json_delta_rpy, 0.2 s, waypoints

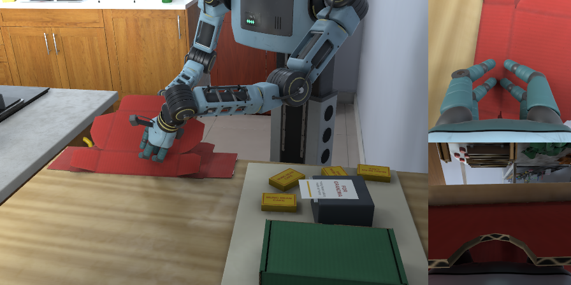R 508 -106 27, 79 57 -23, -58 82 2, 107, tips 17 -61 131, 19 62 131, -19 60 132, -19 -60 132. L 557 -33 56, 2 -63 -78, -63 -61 48, 13, tips 18 14 131, 19 -14 131, -19 -13 131, -19 9 129. Base. Camera 1214 876 616, -63 -64 -44, -70 72 -3

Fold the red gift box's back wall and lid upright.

{"right": {"position": {"x": -0.7, "y": -0.8, "z": -9.9}, "rotation": {"roll": -1.6, "pitch": 0.3, "yaw": 0.3}, "grip": 0.93, "thumb": {"thumb_x": 2.0, "thumb_y": 1.3, "thumb_z": 0.4}, "index": {"index_x": 0.0, "index_y": -2.0, "index_z": 0.7}, "middle": {"middle_x": 0.0, "middle_y": -0.5, "middle_z": -0.2}, "ring": {"ring_x": 0.0, "ring_y": 0.1, "ring_z": 0.1}}, "left": {"position": {"x": 2.5, "y": 6.1, "z": -3.6}, "rotation": {"roll": -4.2, "pitch": 4.3, "yaw": 8.4}, "grip": 0.12, "index": {"index_x": 0.0, "index_y": 0.4, "index_z": 0.1}, "middle": {"middle_x": 0.0, "middle_y": 1.2, "middle_z": -0.1}, "ring": {"ring_x": 0.0, "ring_y": -15.0, "ring_z": -5.0}}, "base": {"forward": 0.0, "left": -0.2, "turn_left": 0.0}}
